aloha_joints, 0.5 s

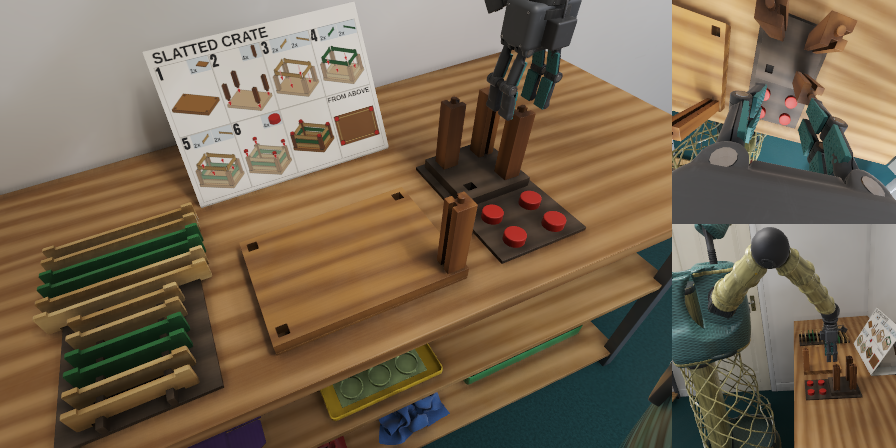R joints 150 55 5 128 100 49 -120, 541 -404 1005, 1 2 -100, -25 -97 -2, 54. Torso joints 754. Base. Camera 213 162 1361, 60 -37 -71, -60 -79 -9
[2.612, 0.961, 0.095, 2.229, 1.738, 0.848, -2.093, 0.49, 0.754, 0.000, 0.000, 0.000]

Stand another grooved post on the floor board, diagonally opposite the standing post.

[2.633, 0.997, 0.057, 2.172, 1.747, 0.871, -2.178, 0.49, 0.754, 0.000, 0.000, 0.000]
